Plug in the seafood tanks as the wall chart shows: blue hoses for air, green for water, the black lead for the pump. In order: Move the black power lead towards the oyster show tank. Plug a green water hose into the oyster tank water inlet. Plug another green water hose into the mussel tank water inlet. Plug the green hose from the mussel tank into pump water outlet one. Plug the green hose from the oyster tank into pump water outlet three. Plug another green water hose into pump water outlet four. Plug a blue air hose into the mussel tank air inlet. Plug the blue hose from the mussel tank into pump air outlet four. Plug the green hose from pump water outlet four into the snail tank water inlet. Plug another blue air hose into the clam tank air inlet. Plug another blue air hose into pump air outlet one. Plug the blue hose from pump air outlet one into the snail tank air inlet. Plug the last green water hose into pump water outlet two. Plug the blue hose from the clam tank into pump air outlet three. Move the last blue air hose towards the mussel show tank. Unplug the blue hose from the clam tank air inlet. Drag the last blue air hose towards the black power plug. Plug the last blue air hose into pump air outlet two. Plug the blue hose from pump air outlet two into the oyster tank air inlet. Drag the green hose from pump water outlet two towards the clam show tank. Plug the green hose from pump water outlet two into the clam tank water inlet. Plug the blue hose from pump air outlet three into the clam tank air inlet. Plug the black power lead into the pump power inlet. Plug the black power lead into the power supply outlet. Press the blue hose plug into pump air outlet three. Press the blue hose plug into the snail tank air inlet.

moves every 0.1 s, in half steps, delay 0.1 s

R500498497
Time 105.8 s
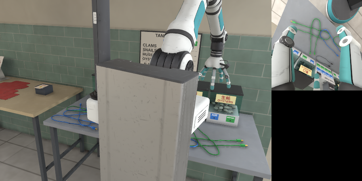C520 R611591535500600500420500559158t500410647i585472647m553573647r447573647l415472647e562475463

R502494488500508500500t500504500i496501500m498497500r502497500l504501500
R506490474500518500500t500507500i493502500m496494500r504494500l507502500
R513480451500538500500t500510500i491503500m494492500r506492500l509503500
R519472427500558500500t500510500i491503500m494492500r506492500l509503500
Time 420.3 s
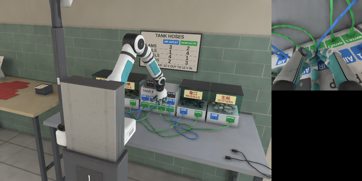C520 R554663629515589543504456590011t500488645i513497644m513509646r488505644l495495641e499540541

R512488529
R512488526i481506488
hold
hold
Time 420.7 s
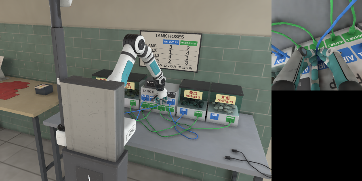C520 R555663631516589543504456590011t500486646i513495645m513507645r488504643l495494641e500541542

R504490508m485486487r512489490
R500492497t500508494i489504492m490492491r508495493l504505496
R498494496t500493499i505499499m500506498r498509500l488499503
R498492493t500481501i517495502m508516501r490519502l475495505
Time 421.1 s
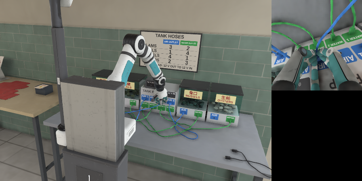C520 R555663631516589543504456590012t500487645i513496645m513508646r487505644l494495641e499540541

R496490486t500480502i520494503m509518502r489520503l474495506
R493488481500500500500t500485502m507517502r490521503
R493484484495500503500t500495501i507497501m502508501r494518503
R494478485489500504500i502499500r497515501
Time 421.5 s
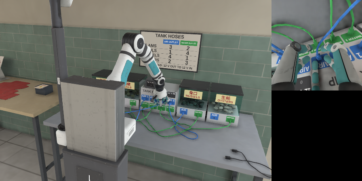C520 R554661628517588544504455589047t500467647i531490647m520525646r479521645l470490646e498538539

R493466484482500506500t500501500r500512501
R490458481478500508500
R489460483479500509500r501504501
R492468488484500507500r502495500
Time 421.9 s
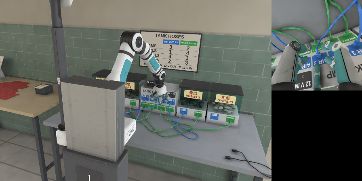C520 R552655625513593534505466594058t500466647i533489647m520528647r478536647l468490647e495536537

R495482493r502492500
Rr502492500
hold
hold
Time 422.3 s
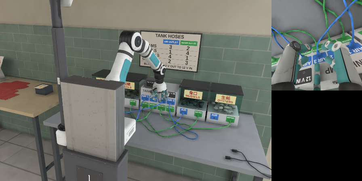C520 R550651623510596527506473596054t500466647i533489647m520528647r479530647l468490647e495536536

R480502493497506503500
R456504487496512505500
R426506477494522508500
R399508468491530511500
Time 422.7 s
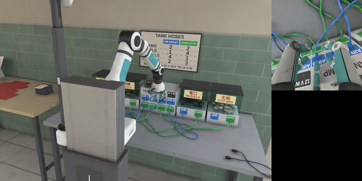C520 R546652622509596525511474596052t500466647i533489647m520528647r480528647l468490647e493535536

R383510465490536512500
R379512464488538514500
R377514463487538513500
R377516463485538511500
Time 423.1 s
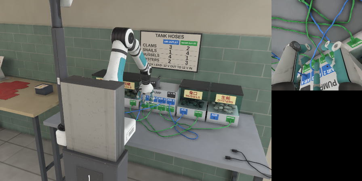C520 R521654615506599516537483591052t500466647i533489647m520528647r480528647l468490647e484531531

R383522465487538510500
R390530466487538510500
R404540469488534508500
R418548473492530506500
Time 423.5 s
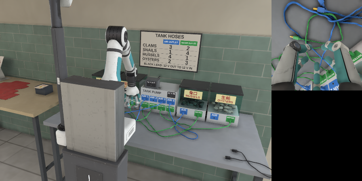C520 R495660607503600504563495578052t500466647i533489647m520528647r480528647l468490647e477530530

R440540481496524505500
R462526486497516503500
R484512492
R494502495
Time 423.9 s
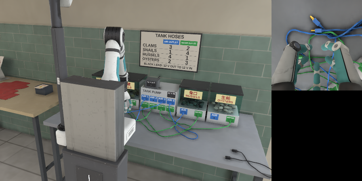C520 R481668603501600500576500565052t500466647i533489647m520528647r480528647l468490647e474531534

R500498497
hold
hold
hold
R497500500500514500500
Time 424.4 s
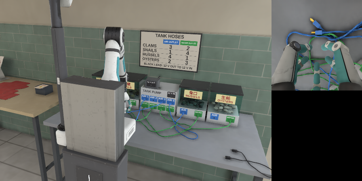C520 R481669603500600500576500565052t500466647i533489647m520528647r480528647l468490647e474531534

R495502503500530500500
R489506507500552500500
R482508509500570500500
R479508509501582498500
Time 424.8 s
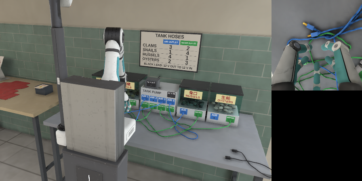C520 R479670604500600499592500539052t500466647i533489647m520528647r480528647l468490647e473532536

R478510510503588500500
R480510512502590501500
R480510512502590501500
R480510512500590500500
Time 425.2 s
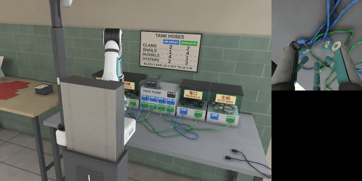C520 R474673607500600500597500474052t500466647i533489647m520528647r480528647l468490647e472533539

R478510510500590500500
R478510510503586500500
R481508510503578500500
R486506507500560500500
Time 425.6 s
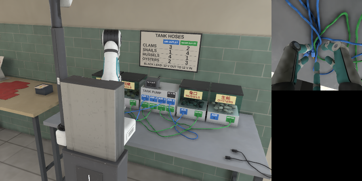C520 R469675610501600500561500420052t500466647i533489647m520528647r480528647l468490647e470535543

R492504504500538500500
R497500500502518501500
R501498498502506501500
hold
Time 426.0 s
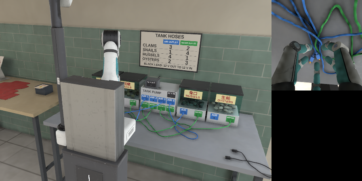C520 R467676611500600500539500408052t500466647i533489647m520528647r480528647l468490647e469536544

hold
R493502486500482500500t500502500i498501500m499498500r501497500l502500500
R483506473500462500500i499500500m499499500r501498500l501500500
R472510458500440500500t500506498i493502498m496494498r505493497l507502498
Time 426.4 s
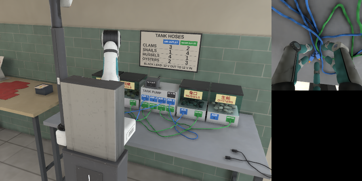C520 R466677609500600500547500412050t500467647i532490647m520527647r480527647l468490647e469536544

R464514449500422500500t500502500i499500500m499499500r502498500l501500500
R464518446500418500500t500502499i498501499m499498499r502498499l501500499
R469520450500424500500t500506498i491503497m494492497r506492497l508503497
R479526466499446502500t500500501i500500501m500500501r499501501l500500501
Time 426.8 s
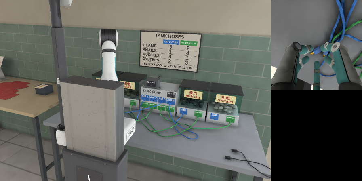C520 R459680601501600500583500444043t500470646i529490646m518525646r483523646l471490646e466534541

R490530484499470502500t500502499i497501499m498497499r502498499l503501499
R498526493t500497501i504499502m503504502r497505502l497499502
R500518497500498500500t500500501i501500501m500500501r500500501l499500501
R501508498500500500500t500504501i498501501m498498501r502497501l502501501
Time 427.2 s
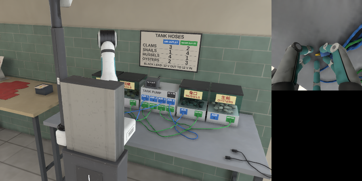C520 R456687596500600500595500469039t500472646i526491646m516522646r484522646l473491646e464536544

Rt500508501i493502501m496494501r505493501l507502501
Rt500510500i490503500m494492500r506491500l510503500
Rt500511500i489504500m494490500r507491500l511503500
Rt500506500i500500499m501500500r503495500l510503500
